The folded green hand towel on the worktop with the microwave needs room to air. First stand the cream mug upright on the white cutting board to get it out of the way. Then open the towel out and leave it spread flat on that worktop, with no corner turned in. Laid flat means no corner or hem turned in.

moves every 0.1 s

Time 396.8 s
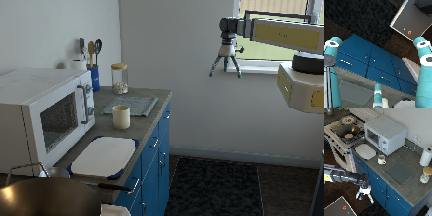C522 R581605637500600500479500402142t500418647i571541647m429541647e587545615

R499506501
R491506498500502500500t500504500i497498500m503498500
R479506492500504500500t500507500i494497500m506496500
R466507486500507500500t500510500i492495500m508495500
R456507483500510500500t500510500i491495500m508495500
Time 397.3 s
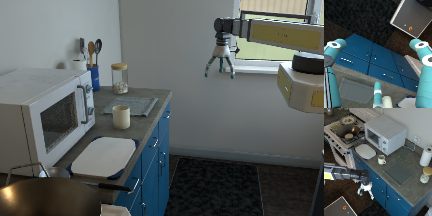C522 R574605633500600500474500403133t500425647i565537647m435537647e581545612

R451507481500511500500t500508502i488493503m512493503
R450507480499511500500t500496500i501500500m500501500
R450507480499511500500t500497499i501500499m500500499
R450507480500511501500t500500499i502501498
R450508480500511501500t500504499i501501499m499501499
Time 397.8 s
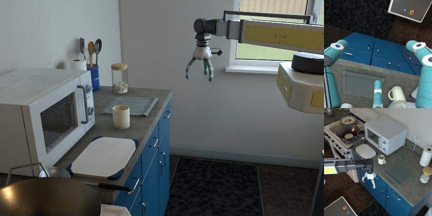C522 R545605621500600501453501412122t500430647i559534647m441534647e559545604

R451508480499512500500t500518501i480489501m519489501
R451508482499512500500t500502500i499500500m501500500
R452508483499511501500i503502499m497502499
R453508483499511501500
R454508483499511501500
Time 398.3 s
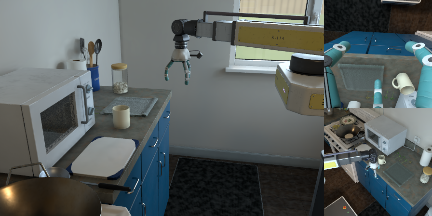C522 R518605609501600501436501423118t500433647i558534647m442534647e538545598

R455508485499511501500
R457507487499511501500
R456507487499511501500
R451507482500511500500
R449507477500511500500
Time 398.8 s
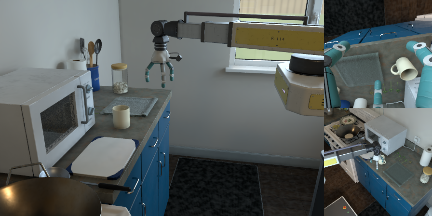C522 R494605600500600500421500438120t500433647i559534647m441534647e517545592

R448507477500511500500
R449507479500511500500
R451506482500511501500
R453505483499511501500
R451505482499511501500
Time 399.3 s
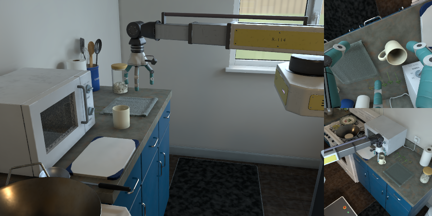C522 R468606588500600500410500456120t500433647i559534647m441534647e493545583

R454506482500510500500
R461505484500509500500
R471504489499507500500
R479505493499505500500
R487505496
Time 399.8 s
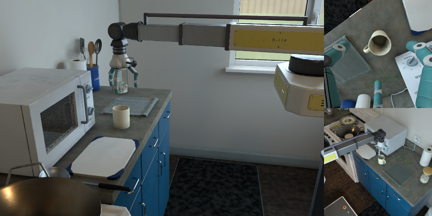C522 R451606581501600500405500468120t500433647i559534647m441534647e475545577

R494504498500501501500
hold
hold
hold
hold
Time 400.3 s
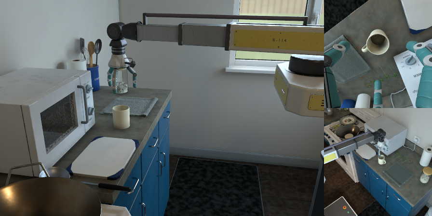C522 R450606580500600500405500468120t500433647i559534647m441534647e474545577

R500505501
R500508501e496504480
R500515502e496510480
R500522502e495518481
R500528501e496521481
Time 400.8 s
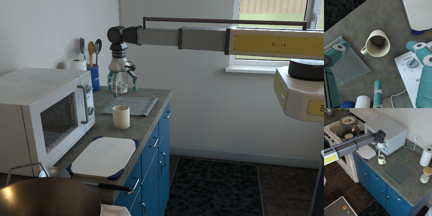C522 R450611580500600500405500468120t500433647i559534647m441534647e474549577

R500533501e495523480
R500535501e495523481
R500533502e495523481
R500534501e495523481
R500534501e495523481
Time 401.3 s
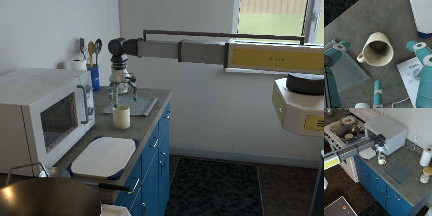C522 R450624580500600500405500468120t500433647i559534647m441534647e475562576

R500534501e495523481
R500533502e495523482
R500533502e495523482
R500534501e495523482
R499532501e495523482
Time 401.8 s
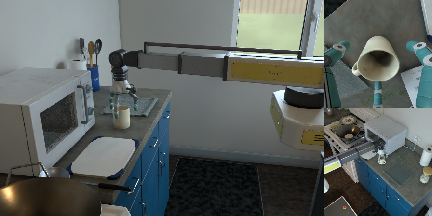C522 R450635580500600500405500468120t500433647i559534647m441534647e475574576

R499527501e495522482
R500519501e496514482
hold
hold
R500503502
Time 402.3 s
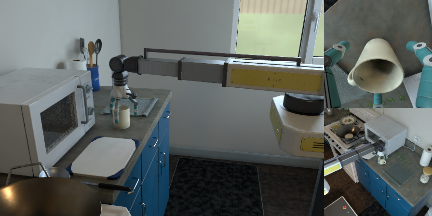C522 R450641580500600500405500468120t500433647i559534647m441534647e474581576

hold
hold
R500504502t500505500i497498500m503498500
R500504503t500508500i494497500m506496500
Rt500511500i492495500m508495500
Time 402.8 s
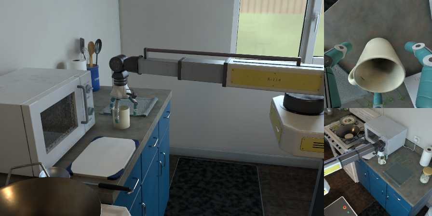C522 R450641581500600500405500468110t500438647i555532646m445532646e475581577

R500504503t500509500i491494500m509494500
Ri490494500m510494500
Rt500503500i490494500m510494500
Rt500504500i490494500m510494500
Rt500506500i490494500m510494500
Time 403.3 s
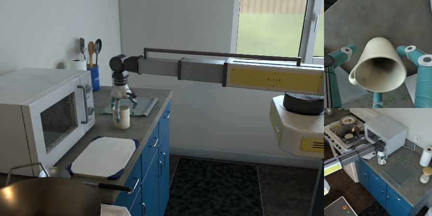C522 R450641581500600500405500468082t500448647i541524647m459523646e474581577

Rt500507500i495497500m505498500
Rt500508500i501501500m500501500
R500504501t500509500i501502500
Rt500505500
Ri499500500m501500500
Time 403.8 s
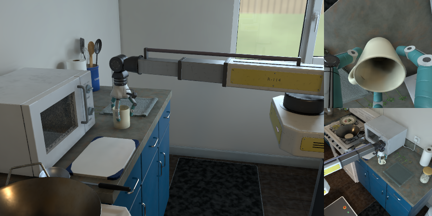C522 R450641581500600500405500468076t500457647i542524647m459524647e474581577

Rt500508498i488493498m512493498
Rt500517495i477487494m522487494
Rt500523493i470483490m529483490
Ri471484491
hold
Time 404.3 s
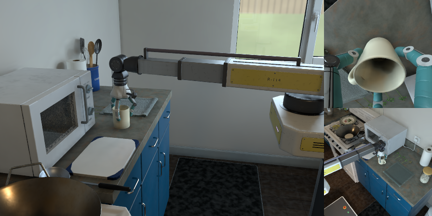C522 R450641581500600500405500468071t500460646i539522646m461522646e474581577

hold
R500501501
R500495501e496491483
R500487501e496483483
R500483501e496479483
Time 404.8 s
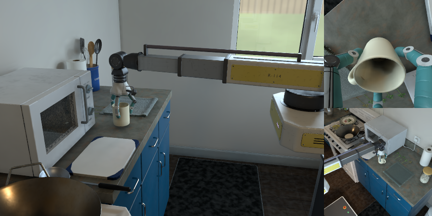C522 R450637581500600500405500468071t500460646i539522646m461522646e474577577

R500484502e496480483
R500491502e496488482
Re496496482
hold
hold
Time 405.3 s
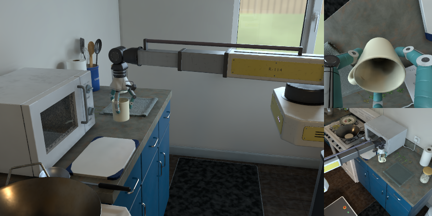C522 R450632581500600500405500468071t500460646i539522646m461522646e474571577

R499504488
R498504474
R496504460
R495504453
R495504450
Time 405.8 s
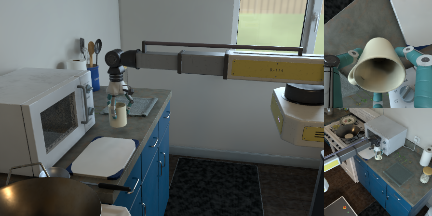C522 R449632566500600500405500468071t500460646i539522646m461522646e473571564

R496503449
R495503449
R495502449
R495502450
R495502450
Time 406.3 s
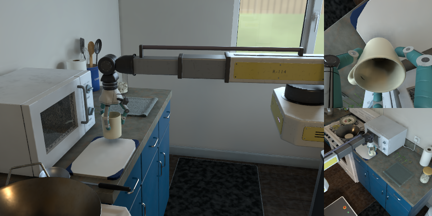C522 R446632536500600500405500468071t500460646i539522646m461522646e472571540

R495501450
R495501450
R496500456
R496500464
R497500474
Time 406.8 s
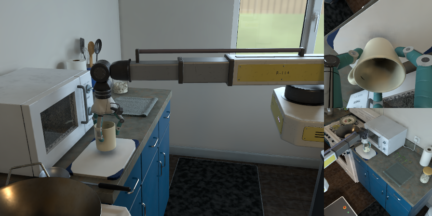C522 R443633513500600500405500468071t500460646i539522646m461522646e470571519

R498499483
R499499491
hold
hold
hold
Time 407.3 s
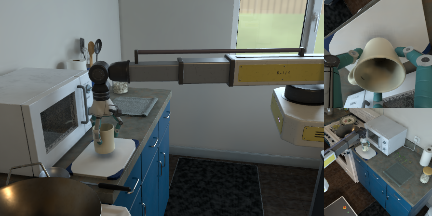C522 R443633509500600500405500468071t500460646i539522646m461522646e469571514

hold
hold
R500500503
hold
hold
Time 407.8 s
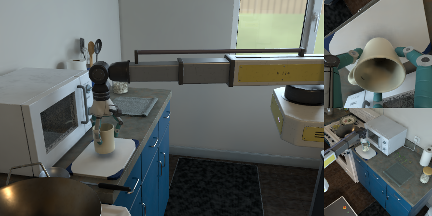C522 R443633509500600500405500468071t500460646i539522646m461522646e469571515

hold
hold
hold
hold
R500501501
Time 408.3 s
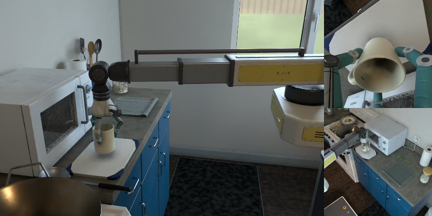C522 R443633509500600500405500468071t500460646i539522646m461522646e469571515

R500502501
R500503502
R500503502
R500503501
R500504501e494505482
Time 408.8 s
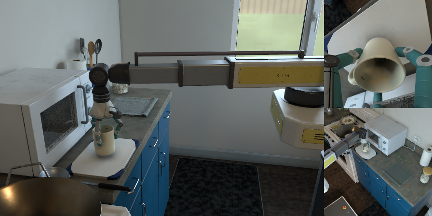C522 R443635509500600500405500468071t500460646i539522646m461522646e469573515

R500504501e494506482
R500504502e494506482
R500504501e494506482
R500504501e494506482
R500504501e494506482
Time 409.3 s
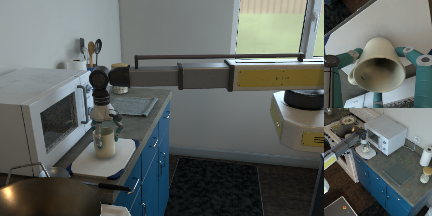C522 R443638509500600500405500468071t500460646i539522646m461522646e469576514

R500503502e495505482
R501503502e495505482
R500502501e495504482
R500498501e496499482
hold
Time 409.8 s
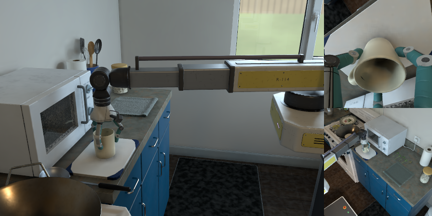C522 R443638509499600500405499468070t500460646i539522646m461522646e469577514

hold
hold
hold
R499500501t500512498i484491497m517490497
Rt500501500i498499500m502499500
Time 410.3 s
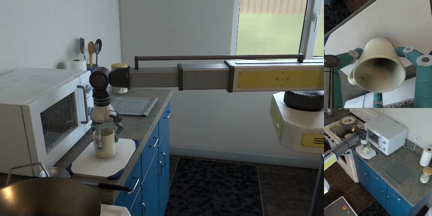C522 R443638509499600500405500468071t500459646i539522646m461522646e469577514

Rt500499500i500501500m500501500
Ri501500500m500501500
Rm500501500
Rt500499500i501500500m499500500
Rt500496500i503502500m496502500
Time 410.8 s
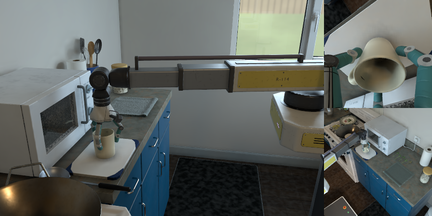C522 R443638509499600500405499468076t500457646i541523646m459524646e469577514

Rt500489500i507505500m493504500
Rt500487500i509506500m491505500
Rt500491500i506504500m494503500
Ri502501500m498501500
hold
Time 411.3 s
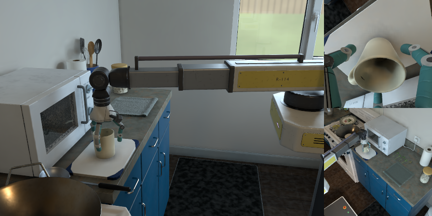C522 R443638509499600500405500468097t500444646i549529647m451528646e469577514

hold
hold
hold
hold
hold
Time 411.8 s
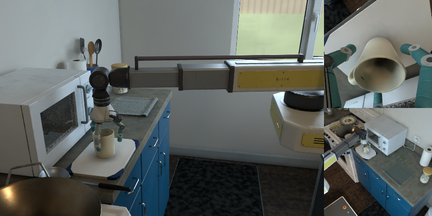C522 R443638509499600500405500468097t500444646i549528647m451528647e469577514

hold
R500497502
R500491502e496492483
R500483501e496484482
R500476501e496479482
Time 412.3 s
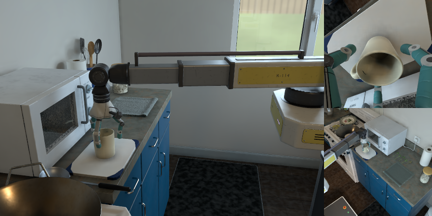C522 R443634509499600500405500468097t500444646i549528647m451528647e469573514

R500472501e496477482
R500471502e496477482
R500474502e496477482
R500480501e495480482
R500489501
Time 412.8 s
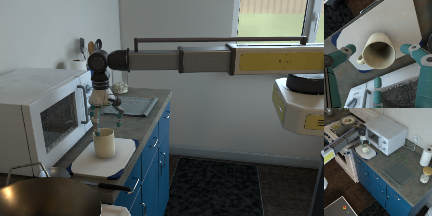C522 R443622509499600500405499468097t500444646i549528647m451528647e469561515

hold
hold
R500500515500501500500t500498500i501500500m499501500
R501500531500503500500t500494500i504502500m496502500
R502500546500505500500t500491500i507504500m493504500
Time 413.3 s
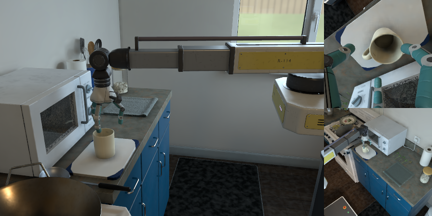C522 R443622517499600500404499471102t500441647i551529647m449529647e469561520

R503500554500506500500t500490500i509505500m491505500
R503500557500506500500t500489500i510506500m490506500
R502500558500506500500t500488500i510506500m490506500
R502501558500506500500t500490500i510506500m490506500
R502502558500506500500t500489500i509506500m491506500
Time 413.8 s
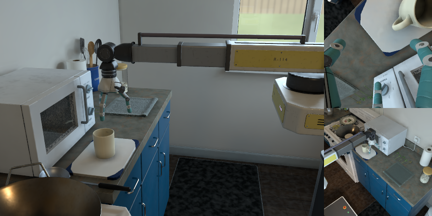C522 R445622544499600500402499481135t500424647i565537647m435537647e470561545

R503502558500506500500t500494500
R503502557500506499500
R502503557500506499500
R502503558501506500500
R502503558501507500500
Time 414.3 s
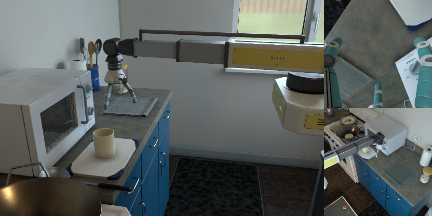C522 R446621577500600500400500493142t500418647i571541647m429541647e471561571

R503504558500507500500
R503504558500506500500
R503505557500506500500
R502505557500506500500
R502506557501506500500
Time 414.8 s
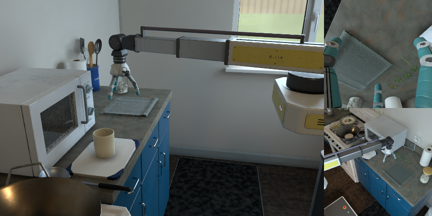C522 R448621607500600499400500505142t500418647i571541647m429541647e471561598

R502506558501506500500
R503506558500506500500
R503507558500506500500
R503507556500506500500
R502507550500505500500
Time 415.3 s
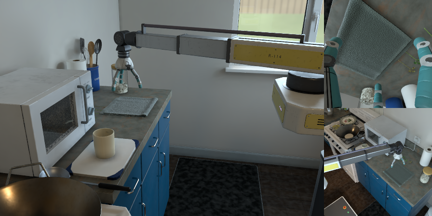C522 R449620636500600499401500516142t500418647i571541647m429541647e471561625

R502508542500505499500
R501508531
R501508522501502500500
R501508512
R501509505500501500500
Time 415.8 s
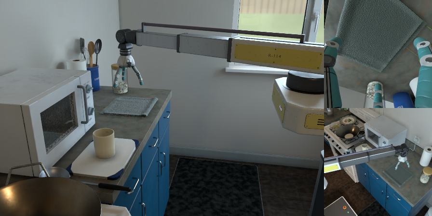C522 R450620648500600500402500520142t500418647i571541647m429541647e470561638

R500509501
hold
hold
R500513501e497504480
R499520501e497511480
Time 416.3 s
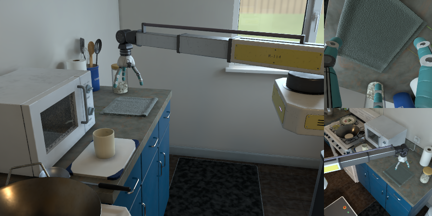C522 R450621648500600500402500520142t500418647i571541647m429541647e470561638

R499528501e497518481
R500534501e497522481
R500539501e497523481
R500539502e497523481
R500538502e497523481
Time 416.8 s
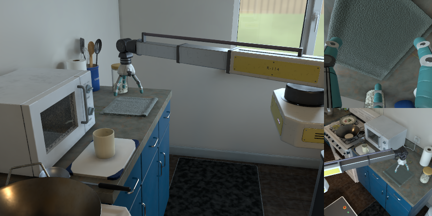C522 R450633648500600500402500520142t500418647i571541647m429541647e470573638

R500538501e497523481
R500537501e497523481
R500538501e497523481
R500536501e497523482
R500530501e497521482
